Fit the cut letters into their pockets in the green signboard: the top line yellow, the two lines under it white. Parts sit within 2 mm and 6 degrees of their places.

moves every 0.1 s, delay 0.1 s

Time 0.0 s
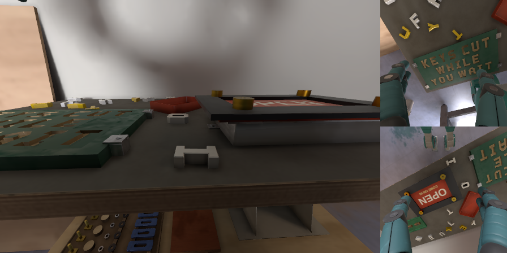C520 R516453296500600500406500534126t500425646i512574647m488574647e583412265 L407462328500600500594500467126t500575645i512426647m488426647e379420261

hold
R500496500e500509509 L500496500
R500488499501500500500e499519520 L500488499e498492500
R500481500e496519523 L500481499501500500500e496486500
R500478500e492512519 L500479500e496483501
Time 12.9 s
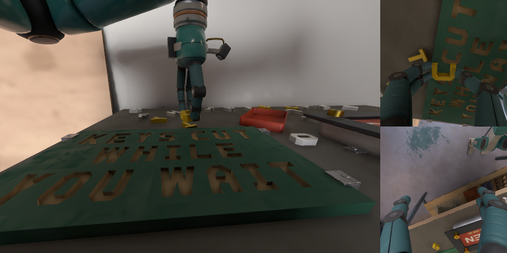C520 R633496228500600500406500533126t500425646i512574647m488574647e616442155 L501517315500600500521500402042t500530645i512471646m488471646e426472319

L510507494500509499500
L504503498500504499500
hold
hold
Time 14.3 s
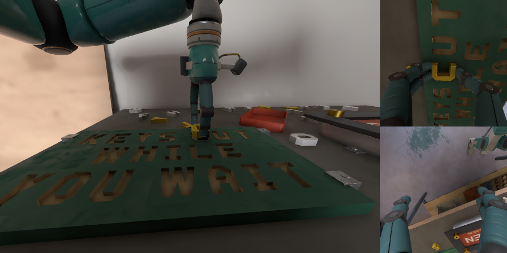C520 R633496228500600500406500533126t500425646i512574647m488574647e616442155 L505524312500600500508500400042t500530645i512471646m488471646e432477320

L500503500
L500503500
hold
hold
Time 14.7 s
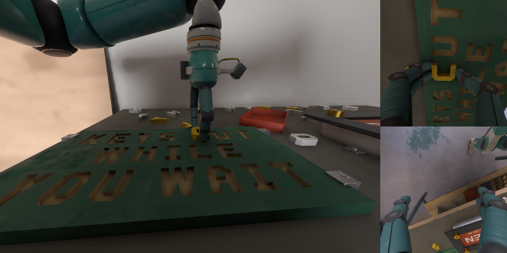C520 R633496228500600500406500533126t500425646i512574647m488574647e616442155 L505526312500600500508500400042t500530645i512471646m488471646e432478320

hold
L500501500t500493498i500505499m500505499
L500500500t500499500i500501500m500501500
L500499500t500501500i500499500m500499500
L500497500t500503500i500497500m500497500
L500495500t500504500i500496500m500496500
L500493500t500503500
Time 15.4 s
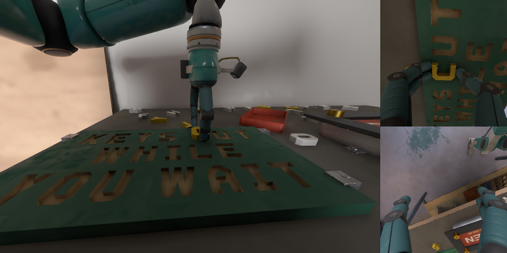C520 R633496228500600500406500533126t500425646i512574647m488574647e616442155 L505525312500600500508500400047t500533645i512469646m488469646e432478320

L500493500
L500494501
hold
hold
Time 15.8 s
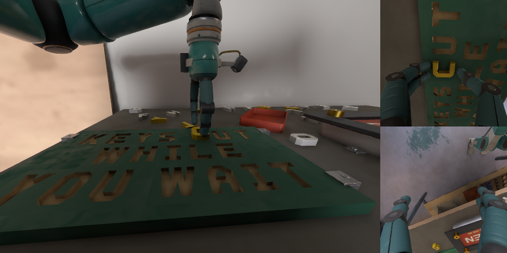C520 R633496228500600500406500533126t500425646i512574647m488574647e616442155 L505522312500600500508500400051t500535645i512466646m488466646e432476320

hold
L500499499500498500500t500492500i500508500m500508500
L500499499500497500500t500488500i500512500m500512500
L500498500500496500500t500488500i500512500m500512500
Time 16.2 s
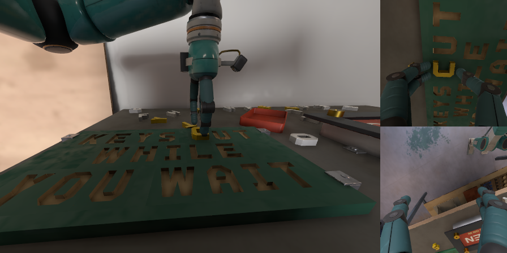C520 R633496228500600500406500533126t500425646i512574647m488574647e616442155 L505522312500600500510500401045t500531646i512469647m488470646e432476320

L500499500500495500500t500498500i500501500m500501500
L499499500500494500500t500492498i500506499m500505499
L499500499500494500500t500497500i500503500m500503500
L500500499500494501500t500496500i500505500m500504500
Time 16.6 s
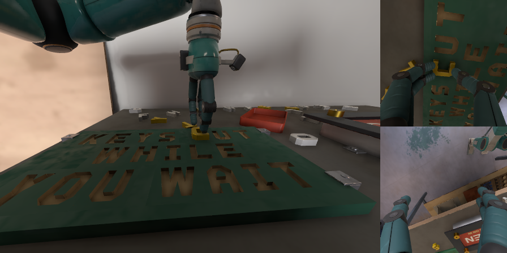C520 R633496228500600500406500533126t500425646i512574647m488574647e616442155 L505522312500600500516500401030t500524645i512476646m488476646e432476320

L500500500500494501500t500500501i500501500m500501500
L500501500501494500500t500490497i500508498m500508498
L500501500501495500500t500499500i500501500m500502500
L500501500500496500500t500495498i500504499m500503499
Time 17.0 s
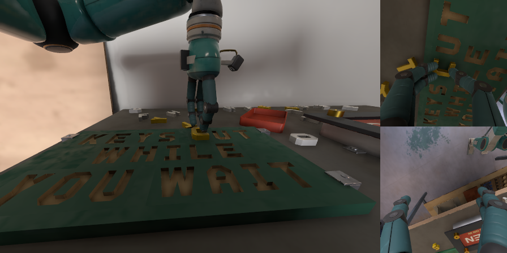C520 R633496228500600500406500533126t500425646i512574647m488574647e616442155 L505522312499600501526501404016t500516644i512483646m488483645e432476320

L500502500t500504501i500498501m500498501
L500503500t500503501
L500504500
L500506500
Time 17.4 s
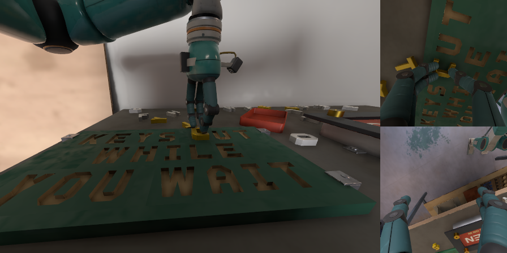C520 R633496228500600500406500533126t500425646i512574647m488574647e616442155 L505523312499600500529501404018t500518645i512483646m488482646e432476320

L500508500
L500508500t500501501
L500509500
L500506500t500502501i500499501m500499501
L500504500
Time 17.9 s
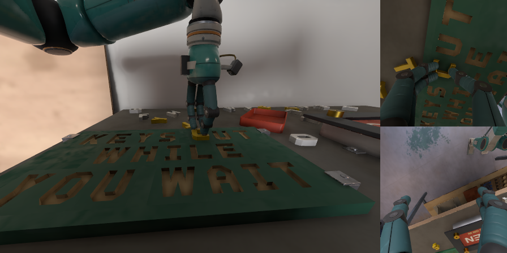C520 R633496228500600500406500533126t500425646i512574647m488574647e616442155 L505524312499600501529501404019t500518645i512482646m488482646e432477320

L500503500i500499501
Lt500502501m500499501
Li500498501
Lt500503501
L500502500t500507501i500493501m500494501
L500496500t500518501i500483501m500484501
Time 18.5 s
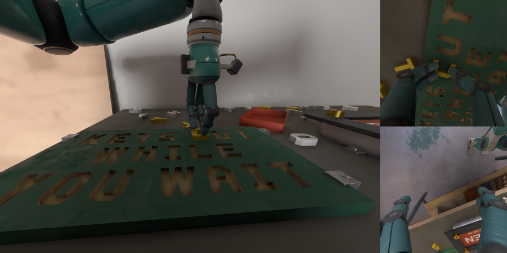C520 R633496228500600500406500533126t500425646i512574647m488574647e616442155 L505524312499600501529501404019t500519645i512482646m488482646e433477320

L498489501500498500500t500526500i500474500m500475500
L494484506500494500500t500516499i500482499m500483499
L489484512500488500500t500505499i500493499m500493499
L480489523500479500500t500498500i500501500
